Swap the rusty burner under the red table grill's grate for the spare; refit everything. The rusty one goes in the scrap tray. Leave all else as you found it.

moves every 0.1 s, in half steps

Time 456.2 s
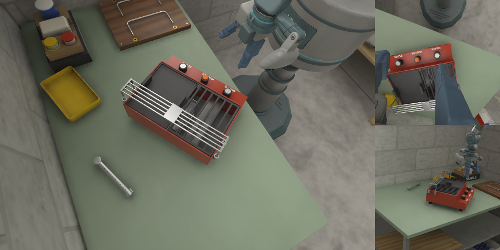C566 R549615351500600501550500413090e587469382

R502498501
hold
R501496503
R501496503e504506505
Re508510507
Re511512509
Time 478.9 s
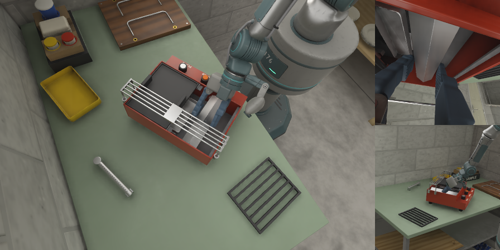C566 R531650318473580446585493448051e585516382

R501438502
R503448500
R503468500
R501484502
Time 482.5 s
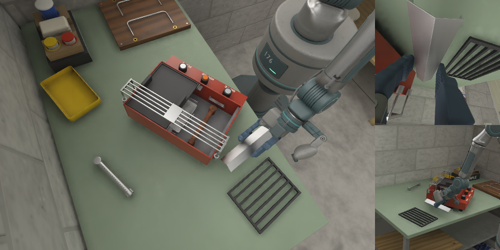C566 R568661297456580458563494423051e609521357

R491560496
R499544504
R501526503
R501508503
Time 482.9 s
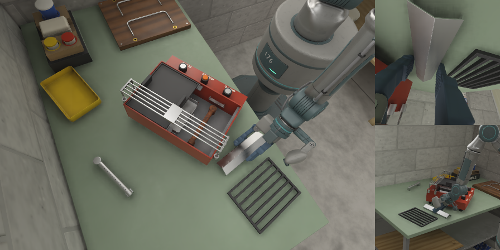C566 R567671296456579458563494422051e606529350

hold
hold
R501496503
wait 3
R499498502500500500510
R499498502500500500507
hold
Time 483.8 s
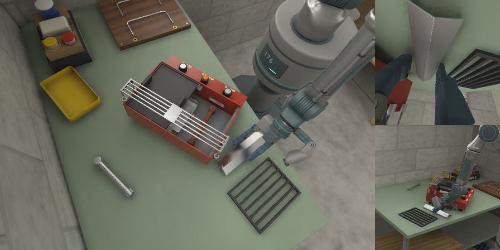C566 R567671296456579458563494422056e605530349

hold
hold
hold
R502492501
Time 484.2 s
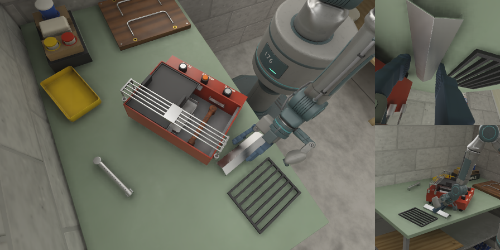C566 R567671296456579458563494422058e605530349

R503478502
R507456504
R512428508
R512408511499500497500
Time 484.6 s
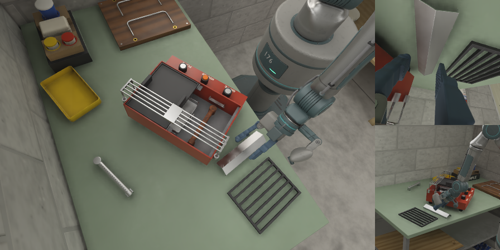C566 R568663296456579458563494422058e608523355

R509394508496498495500
R499396509494492494500
R484408518497486491500
R468426531502482489500
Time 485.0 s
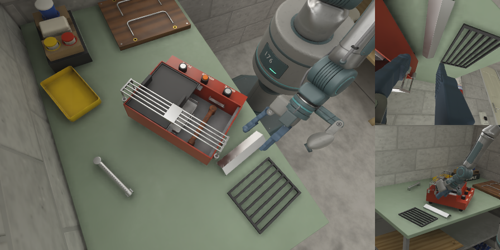C566 R568643298462580454566489426058e612509372

R454448547511480491500
R451466551516480494500
R457482545517484498500
R466490539516488500500
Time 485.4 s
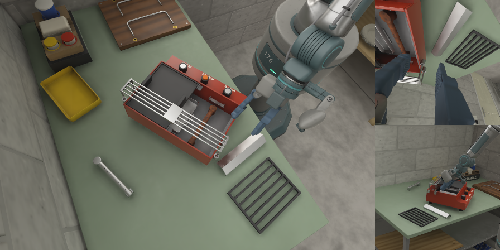C566 R559635307471585456575491434058e609504384

R467496540518490501500
R455492548527492505500
R445490559532492509500
R440488563535492508500
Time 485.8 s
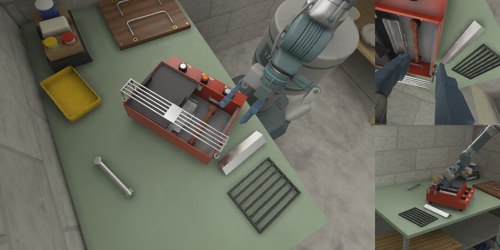C566 R549634317471591470580506440058e607504386

R441496558533492506500
R445514544529492505500
R455536526520492502500
R468558503512496501500
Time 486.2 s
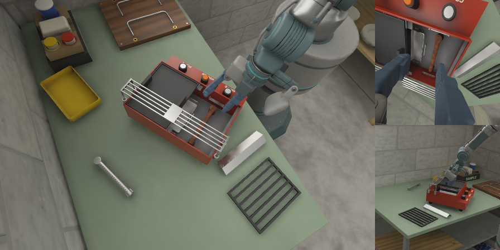C566 R538636326470594487583519447058e601507384

R479566493505498502500
R488556486
R495536489
hold
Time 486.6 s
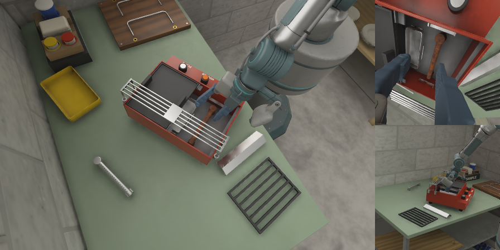C566 R534648324469595489583521448058e594514376

R500502500
hold
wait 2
R502498504500500500469
hold
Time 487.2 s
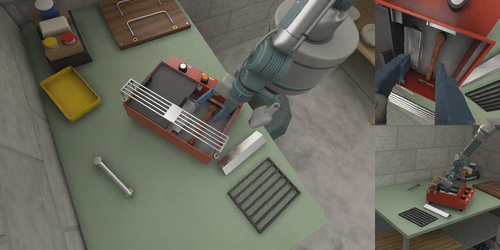C566 R534649324469594489583521448058e594514376

hold
hold
hold
hold
R498502501
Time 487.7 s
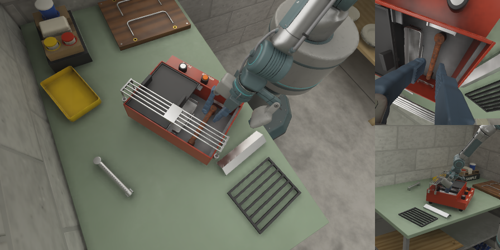C566 R534649324469594489583521448027e594514376

R496512500
R492524502499500498500
R487538502
R483544502
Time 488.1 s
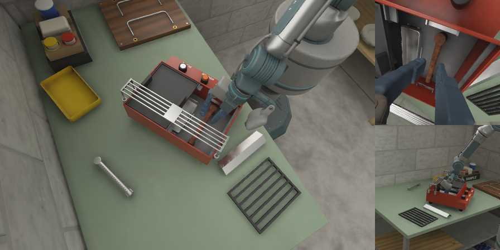C566 R532654324470595489583520448027e590517374

R486544502500498500500
R491534504
R495522507
R496512506
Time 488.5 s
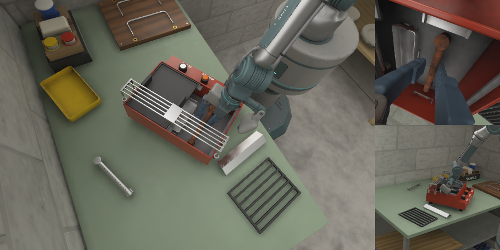C566 R530662324470595489584521449027e586522370

R498504505
hold
hold
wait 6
R500498504500500500473
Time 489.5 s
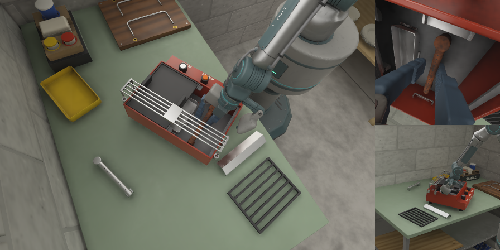C566 R529663324470595489584521449027e585523370

hold
hold
hold
hold
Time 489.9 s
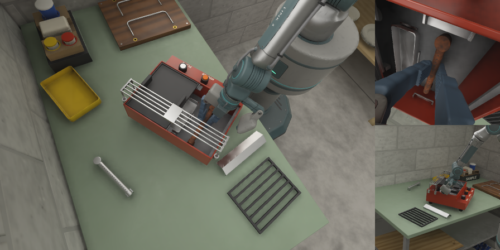C566 R529663324470595489584520449014e585523370

hold
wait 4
R501494502
R502482504
R499462503
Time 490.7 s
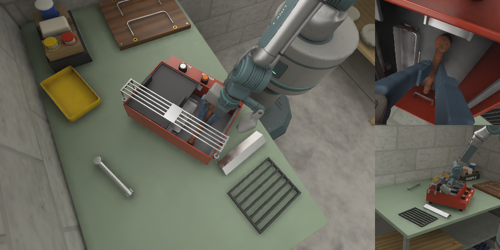C566 R529661325470595489584520449014e586522371

R499442503
R499434503
R501442502
R501460502
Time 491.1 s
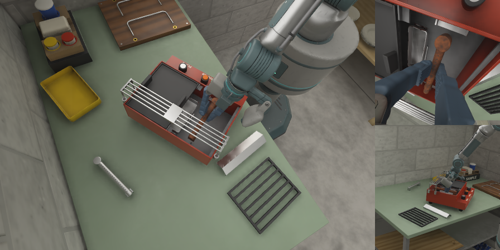C566 R529649325470595489584520449014e590516376

hold
R500492500
hold
hold
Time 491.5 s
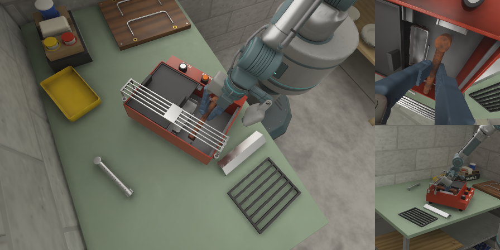C566 R529648325470595489584520449014e591515377

R502480504498500501500
R504466505
R511456515
R518460529
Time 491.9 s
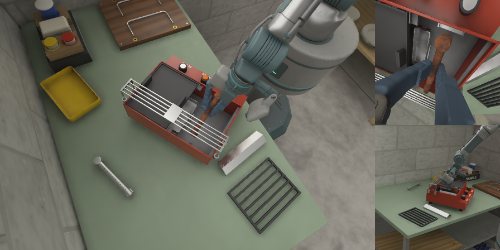C566 R531642326470595488584520449014e594512380

R530470550
R539480564
R537476560
R528462546500500500500
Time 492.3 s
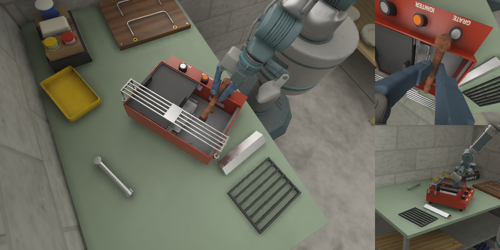C566 R537638336470595488584520449014e601506388

R518440529
R509424514
R503430505
R501450502
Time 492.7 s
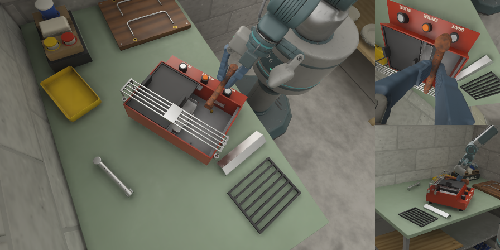C566 R539624340470595488584520449014e609500397

R500472500
hold
hold
hold
hold
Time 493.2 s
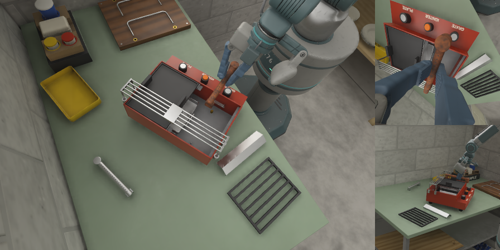C566 R539622340470595488584520449014e610500398

B501500500
B509500500
B524500500
B540500499
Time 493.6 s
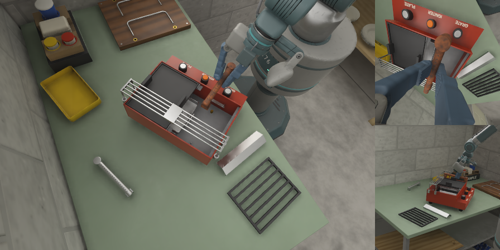C566 R534622337470594488584520449014e607500396

B549499499
B549499499
R502496504 B541500500
B527500500
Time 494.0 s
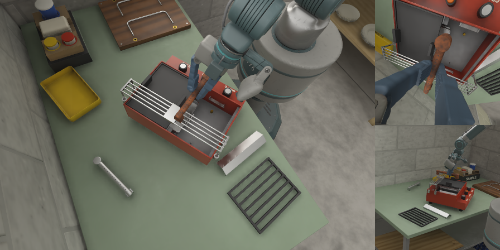C566 R517623328471595488584520449014e590500387

hold
hold
hold
hold
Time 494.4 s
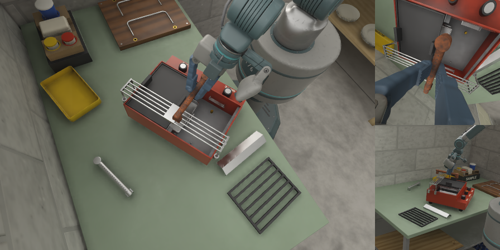C566 R517622328470595488584520449014e588499386

hold
hold
hold
R486494507501496502500
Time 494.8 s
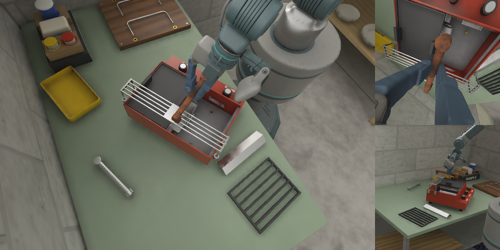C566 R516622328470595488584520449014e588500386

R463494511501492502500
R436490518499486503500
R415488526500482504500
R399484532500478506500
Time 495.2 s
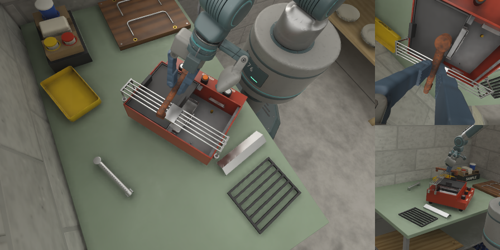C566 R504621331470594485588521457014e582501386

R391486532501476508500
R389486534500476508500
R389488534502476508500
R388494532502476508500
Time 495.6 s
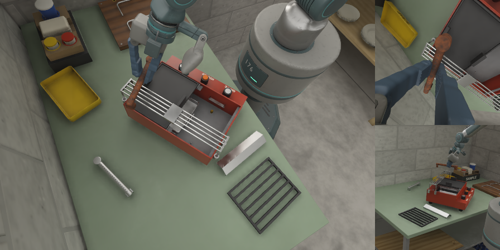C566 R481619337470593480593524473014e570505387

R389504532501474508500
R393514532501474508500
R393522532500474508500
R396532528502474508500
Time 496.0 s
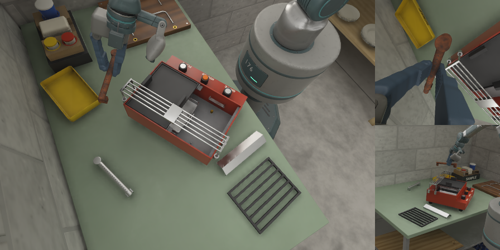C566 R455623344471592474596529494014e554514388

R400540527501474508500
R404548526501476508500
R406554528501476508500
R408556526500476508500
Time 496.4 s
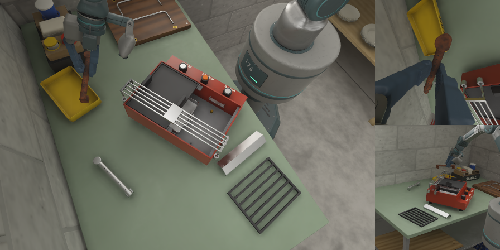C566 R434634350472591469594533511014e537529390

R407558526500476508500
R409558524499476508500
R411560525502476507500
R421562519501480507500
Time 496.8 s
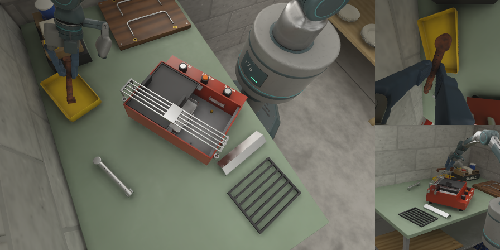C566 R415647355475590465589536528014e521552393

R438566515501484507500
R463558509499490506500
R486544503
R498522499
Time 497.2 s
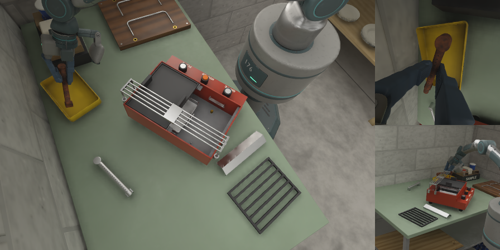C566 R408658357475589462586539533014e514570395

hold
hold
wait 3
R506496499
R507494497
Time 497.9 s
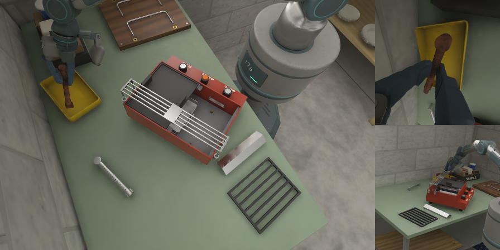C566 R408659357474589463586539533014e514571395

hold
hold
hold
R503512499
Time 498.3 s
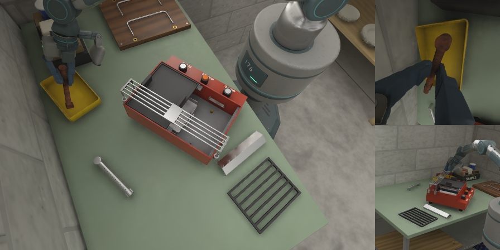C566 R408659356474589463586539533014e514571395

R500528500
R500542500501500498500
R500544500
R501534498
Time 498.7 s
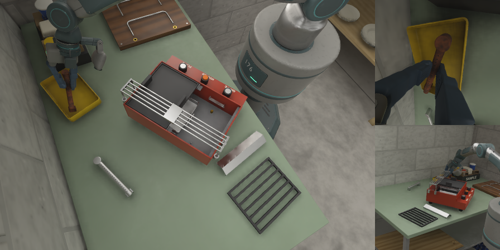C566 R407667356475590463587537533014e513578394

R503520499501502503500
R504506500
hold
hold
R503496499500500500500
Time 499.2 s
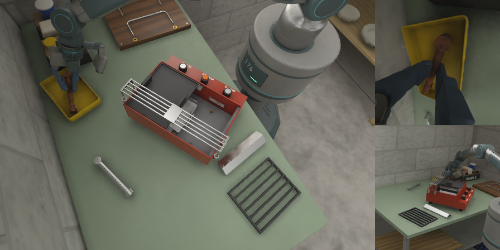C566 R407669356474589463586538532014e512579394

hold
hold
hold
R504498500500500500514
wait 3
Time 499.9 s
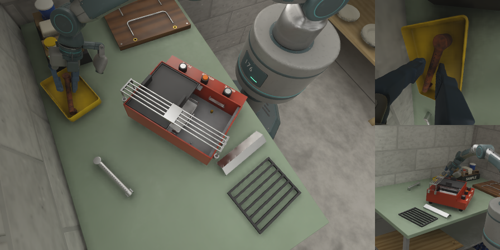C566 R407669356474589463587538532028e512579394

R503496499
hold
hold
R506488501
R511474505
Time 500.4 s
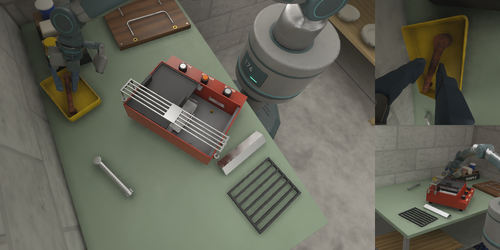C566 R407669356474589463587538532028e513578394

R512450507
R506430509500498500500
R506430494501496498500
R514442471502492497500
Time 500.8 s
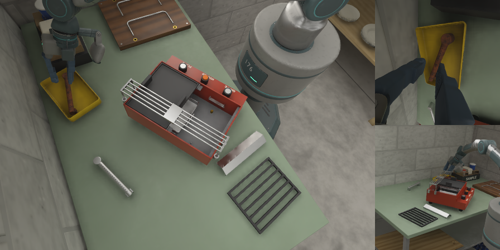C566 R409656356475590463586538534028e514570395

R525458438502488497500
R533466417502486497500
R540472403503484495500
R543472400504482495500
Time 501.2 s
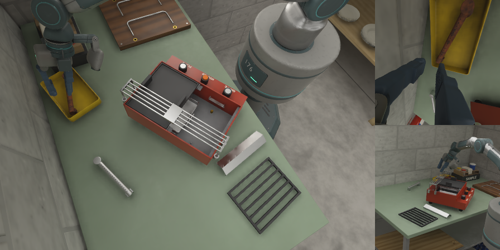C566 R415650339482591463583534544028e516567387

R546476399504482495500
R552480400502482497500
R557484402501480496500
R561490405503480494500
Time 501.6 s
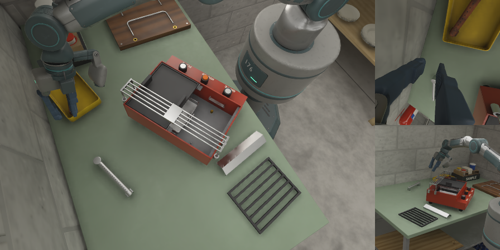C566 R424646321489592463578531554028e519567377

R566498408503482494500
R570502411503482494500
R575506416502482496500
R576512419502482496500
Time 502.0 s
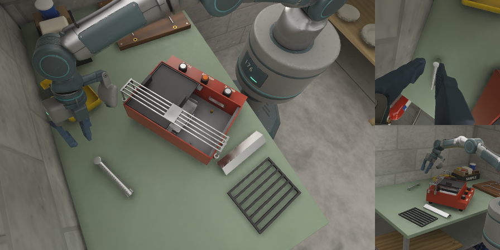C566 R440648300498593464571527566028e523567367

R579516423503482495500
R581520425503482495500
R572528433502482496500
R561536444502486496500
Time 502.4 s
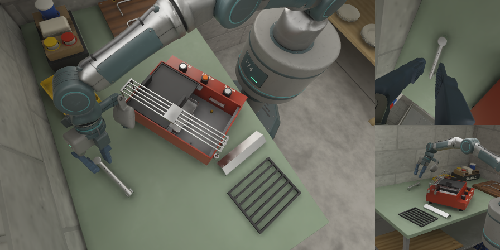C566 R455653285505594467562523575028e529567358

R540540466501492497500
R519538485499496498500
R506524498
hold
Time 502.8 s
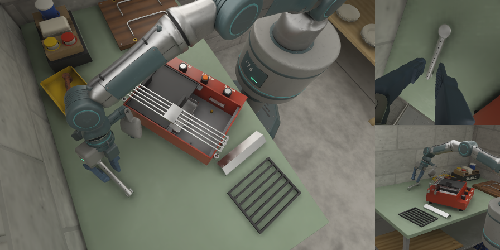C566 R458660282507594467561522576028e529571354

R501496502
hold
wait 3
R502496503
R500496504
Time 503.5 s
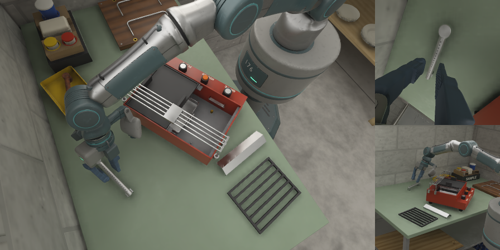C566 R458660282507594467561522576028e529571354

hold
hold
hold
R496500505501504502500
R488506507501506502500
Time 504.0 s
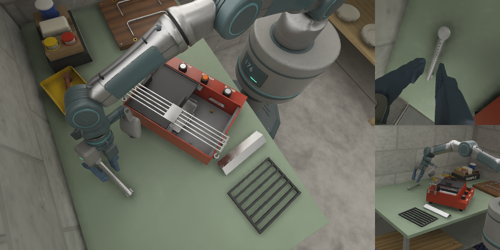C566 R457660283506594467562522575028e529571354

R485518507500506500500
R491528504498504501500
R496536501
R498532497
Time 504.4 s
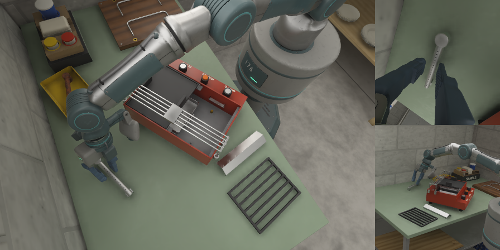C566 R455667283505594467563523574028e528576355

R497528495
R497516495
R499506498500502500500
hold
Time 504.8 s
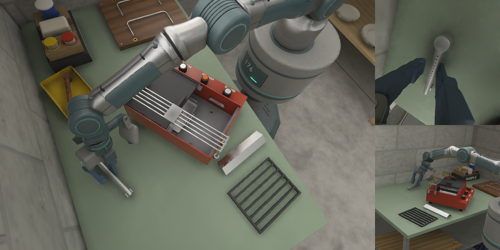C566 R454670282505594467564522573028e527582354

hold
R504496502500500500472
hold
hold
hold
